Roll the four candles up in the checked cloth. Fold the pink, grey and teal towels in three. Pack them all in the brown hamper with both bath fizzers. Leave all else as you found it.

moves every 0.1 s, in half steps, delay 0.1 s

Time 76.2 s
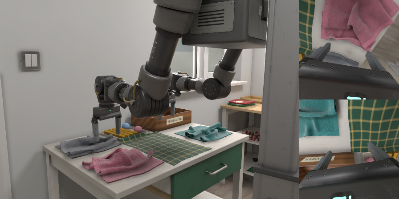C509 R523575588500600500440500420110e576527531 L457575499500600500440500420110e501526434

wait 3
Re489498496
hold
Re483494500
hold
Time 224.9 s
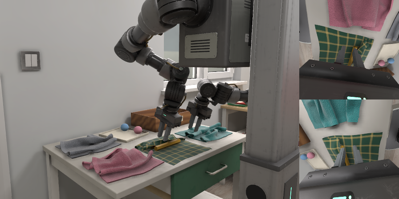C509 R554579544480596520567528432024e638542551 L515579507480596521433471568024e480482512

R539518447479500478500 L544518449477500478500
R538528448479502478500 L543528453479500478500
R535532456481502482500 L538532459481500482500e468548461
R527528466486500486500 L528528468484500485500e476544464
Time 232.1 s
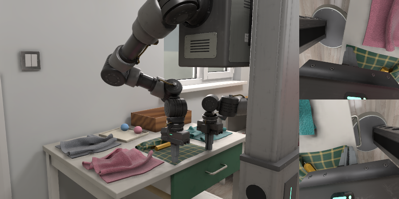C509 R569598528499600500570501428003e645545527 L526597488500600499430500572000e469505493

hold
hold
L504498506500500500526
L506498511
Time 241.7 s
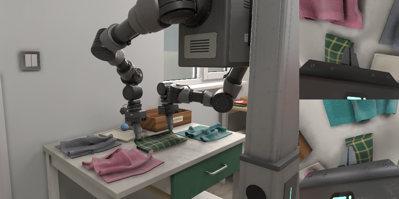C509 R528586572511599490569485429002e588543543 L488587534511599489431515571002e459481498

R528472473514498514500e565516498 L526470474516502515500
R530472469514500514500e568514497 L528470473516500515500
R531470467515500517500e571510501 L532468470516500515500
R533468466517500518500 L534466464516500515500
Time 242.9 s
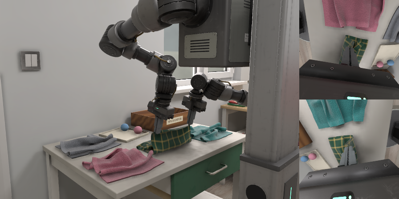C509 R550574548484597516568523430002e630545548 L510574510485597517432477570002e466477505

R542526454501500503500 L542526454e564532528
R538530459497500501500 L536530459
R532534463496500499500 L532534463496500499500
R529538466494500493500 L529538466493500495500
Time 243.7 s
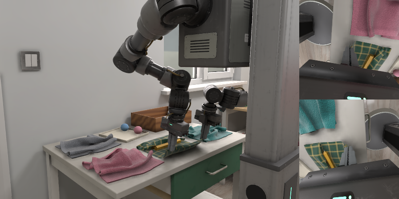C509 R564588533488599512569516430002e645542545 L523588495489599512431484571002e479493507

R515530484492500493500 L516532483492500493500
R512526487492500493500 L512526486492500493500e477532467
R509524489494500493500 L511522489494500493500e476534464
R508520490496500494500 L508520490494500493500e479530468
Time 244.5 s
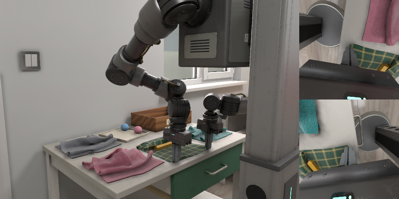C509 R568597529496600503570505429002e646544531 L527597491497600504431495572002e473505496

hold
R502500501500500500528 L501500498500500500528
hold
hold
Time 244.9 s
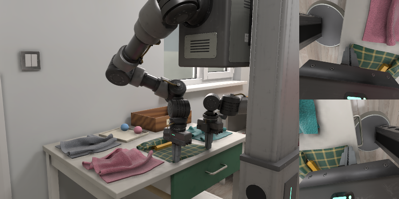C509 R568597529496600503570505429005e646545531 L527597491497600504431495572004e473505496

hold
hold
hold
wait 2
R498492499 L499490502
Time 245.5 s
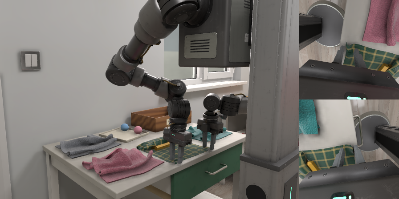C509 R568597529496600503570505429030e646544531 L527597491497600504431495572030e473505496

R497482501 L497480503
R493470506502500501500 L495470507
R489464511 L493464512501500503500
R482464517503500503500e481500531 L490462520503500503500
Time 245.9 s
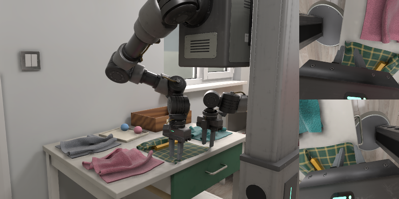C509 R567593530496600504570506429030e646544533 L527593492497600504430495572030e472503497

R476464523505500504500e477500530 L482464527502500505500
R464464535506500507500e471502529 L471466540506500507500e497450525
R453466546508500507500e462504524 L459466554510500508500e492440525
R445472556510500508500 L451472562510500508500
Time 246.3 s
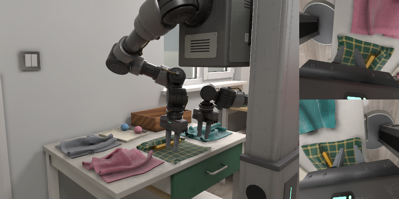C509 R561585535492599508569511429030e641544539 L522585498493599508431489571030e472494502

R444478557508500507500 L450476566508500507500
R449486551504500506500 L455486559
R457494543 L459494553501500503500
R463500537 L466502547
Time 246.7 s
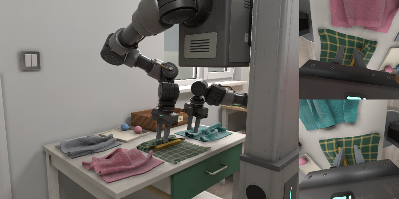C509 R551581546488599512569517430030e632546541 L513581511489599512431484571030e467485503

R467502534 L468504541
R474504528 L476504533
R482506519 L481504525
hold
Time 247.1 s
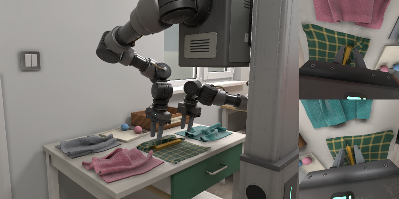C509 R544582553488599512569517429030e625548539 L507582519488599512431483571030e463483501

R499500502 L499500504
hold
hold
hold
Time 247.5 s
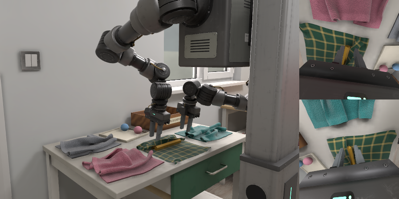C509 R544582553488598512569517430030e624548539 L506582520488599512431483571030e463483500

R499500504501500498494 L492502503495500496493e491490496
R500502506499500497500 L483502510489500489500
R500504511495500496500 L473502519481498482500
R500508511494502493500 L469502524477498476500
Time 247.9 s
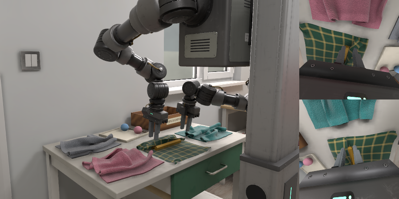C509 R544583554489599511569516429024e623548539 L504583522493600507431490571023e461481500

R499510513494500493500 L468502526476500475500
R499512513494500493500 L469502524476500475500
R504514512494500493500 L474504522476500475500
R504516512494500493500 L477506521476500475500
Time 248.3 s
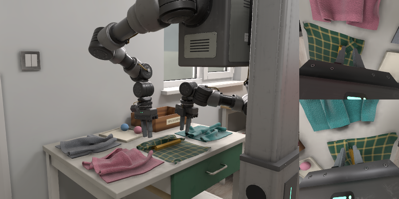C509 R544585557494600507569509429024e620548536 L497583527511599489431515570023e457480497

R502520512494500493500 L477514521476500475500
R502526512492500493500 L475524518474500474500
R503528510494500493500 L481532514477500478500
R504530506495500496500 L488534513483500484500
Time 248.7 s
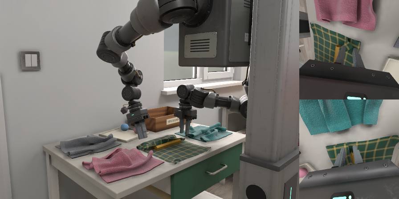C509 R544590559499600502570502428024e616549534 L492587530528592471436540566023e464483501

R503526503 L494530509492500493500
R502524501 L499524502
R501520498 L502520494
R497518497 L503518493
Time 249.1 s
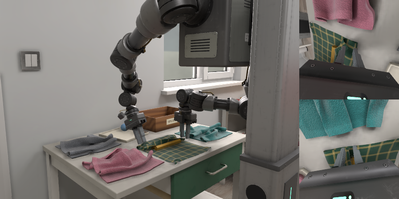C509 R545595560500600500570500428024e614549531 L492593532533588466438547563023e476490506

R498512499 L506514491
R499508502 L507508492
R502504501 L506504496
hold
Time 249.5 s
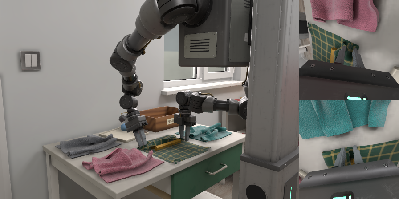C509 R545597560500600500570500428024e614550529 L493595530533588467438547563023e476492505

L500500500
hold
hold
R500500500500500500497 L500500500500500500497
hold
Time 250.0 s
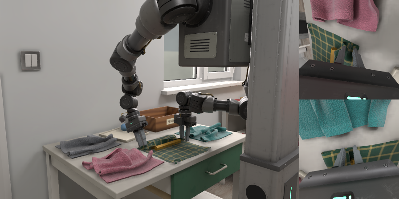C509 R545598560500600500570500428024e614550529 L493595530533588467438547563023e476492505

L500500500500500500497
R500498500500500500497
L500500500500500500497
R500500500500500500497
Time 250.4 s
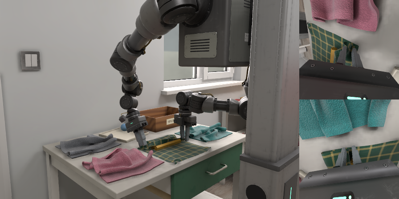C509 R545597560500600500570500428018e614550529 L493595530533588467438547563015e476492505

L501498498500500500497
R500500500500500500497
L500500500500500500497
R500500500501500498497
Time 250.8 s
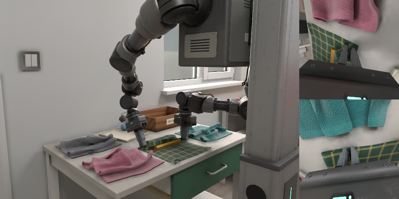C509 R545598560500600500570500428012e614550529 L493595530533588467438547563007e476492505

L500500500500500500497
R500500500500500500497
hold
R501500498500500500497
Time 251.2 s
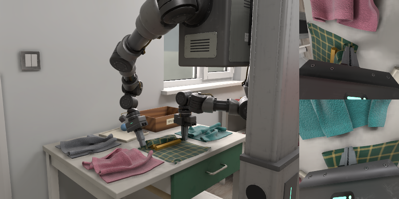C509 R545598560500600501570500428002e614550529 L493595530533588467438547563003e476492505

hold
hold
R500500500500500500506
hold
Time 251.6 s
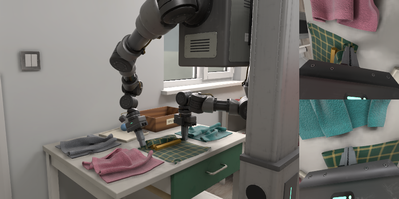C509 R545598560500600501570500428002e614550529 L493595530533588467438547563003e476492505

hold
hold
hold
R500500500500500500490
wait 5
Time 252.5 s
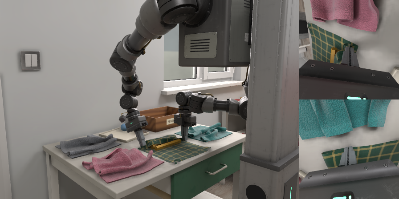C509 R545598560500600501570500428002e614550529 L493595530533588467438547563003e476492505

hold
hold
R499488502 L499494497503500503500
R497476503 L498484499504500506500
R493464506497500501500e494498526 L496474499510500508500
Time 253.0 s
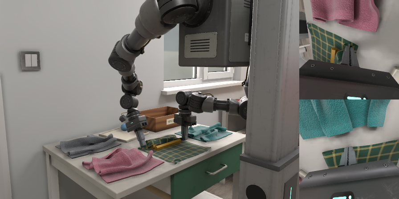C509 R545596560500600501570500428002e614550530 L493594530531589468438545564003e475492505

R488458508e488498530 L496468499511500511500
R486456514e482496527 L494466500513500512500
R483460515 L495466502514500512500
R481464520 L493468501514500512500e462464482
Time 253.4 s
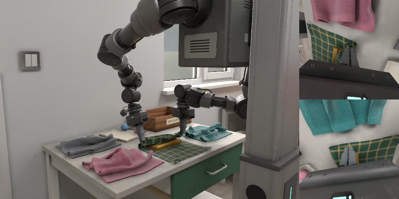C509 R542588562500600500570500428002e612549535 L492588530524594475434535567003e464486501

R477468525 L493470501514500514500
R471470529 L491472505514500514500
R468474530 L490474504514500514500
R472482527 L491478505511500511500
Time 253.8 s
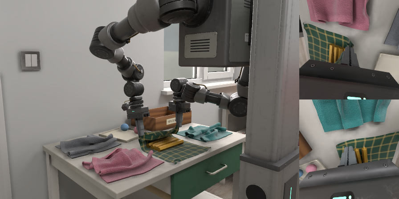C509 R537581567500600499570500428002e606547540 L490582531515598485432521570003e457479497

R480488522 L492486503508500507500
R491494511 L497492503
R497498503
R500500500
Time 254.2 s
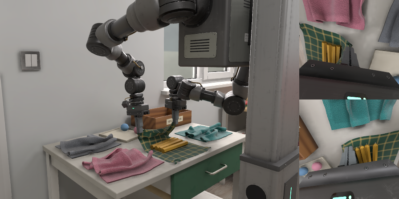C509 R534579571500600499570500428002e600546542 L489579531510599490431514571003e455476496

hold
hold
L500500500502500501500
hold
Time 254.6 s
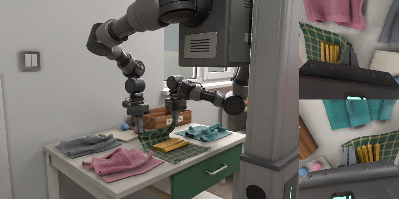C509 R534579571500600499570500428002e600546542 L489579531510599490431514571003e455476496

hold
hold
R490500509 L497502503
R482500519 L491502507501500503500
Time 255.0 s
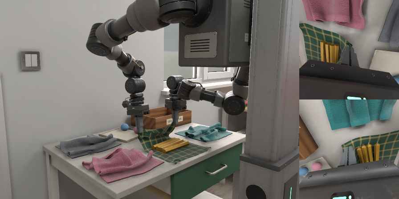C509 R534579571500600499570500428002e600546542 L489579531510599490431514571003e455476496

R471498529 L485504511503500503500
R463500537 L481508516503500503500
R460500540 L479512520503500503500
R461502538502500501500 L478514521
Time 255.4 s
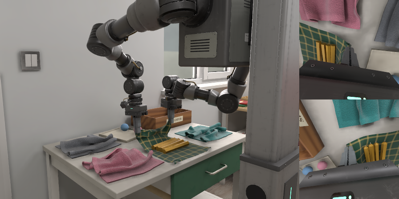C509 R527579578500600499570499428002e594544544 L486581534508599492431511571003e455477496

R463506539506500502500 L478520521
R463516537507500505500 L476528523502500501500
R464528535506500507500 L474536522
R468538530508500507500 L475540520
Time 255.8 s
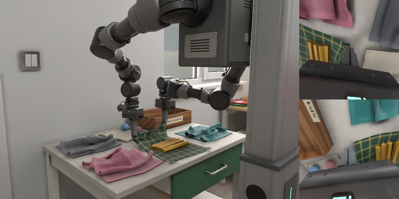C509 R520582585498600502570503428002e585541546 L481585539507599493431510571003e458479498

R476544523508502507500 L480540518
R483548515508500507500 L484536513
R491542507 L491528507
R497534503503500503500 L494520504
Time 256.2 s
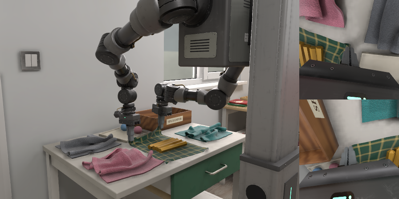C509 R515591590494600506569509429002e581540543 L477593542507599493431510571003e463485500

L499510502
R500506500 L499504502
hold
hold
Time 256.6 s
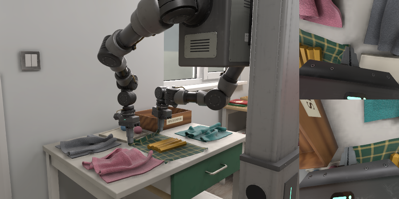C509 R514594590493599507569510429002e580541541 L477595542507600493431510571003e465487500

hold
hold
L498500499500500500522
hold
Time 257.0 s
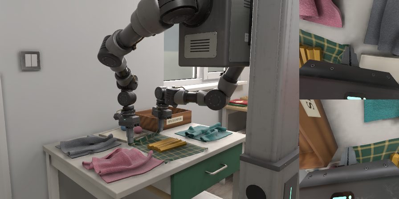C509 R514594590493599507569510429002e580541541 L477595542507600493431510571003e465487500

hold
hold
hold
hold
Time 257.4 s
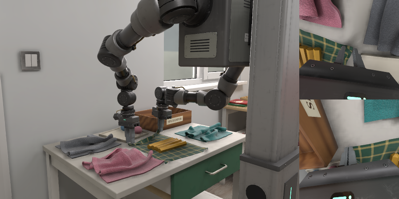C509 R514594590493599507569510429002e580541541 L477595542507600493431510571025e465487500

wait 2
L502496501500500500516
L502488501
L502474501
L502462501
